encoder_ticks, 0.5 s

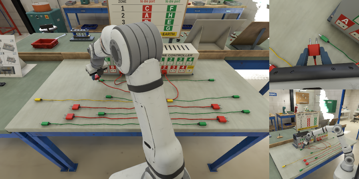R joints -14 24 95 9 38 -17, 667 168 87, 37 19 -91, 42 -91 -1, 33. Torso joints 353. Base. Camera 3 125 550, 70 -22 -68, -30 -95 0
1894,2318,3127,2149,2476,1851,33,353,0,0,2048

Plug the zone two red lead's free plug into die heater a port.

1877,2344,3077,1969,2499,2236,0,353,0,0,2048
